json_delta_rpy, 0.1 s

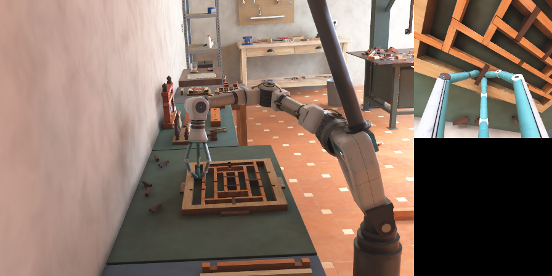R 650 -301 26, 6 17 -98, 2 99 17, 11, tips 0 -16 200, 9 7 198, -5 6 198. Base. Camera 548 1380 710, 3 -96 -29, -100 -1 -6

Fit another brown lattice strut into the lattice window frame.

{"arm": {"position": {"x": 0.1, "y": -0.5, "z": 0.5}, "rotation": {"roll": 3.7, "pitch": 0.5, "yaw": 0.2}, "index": {"index_x": 1.0, "index_y": 0.1, "index_z": 0.9}}}
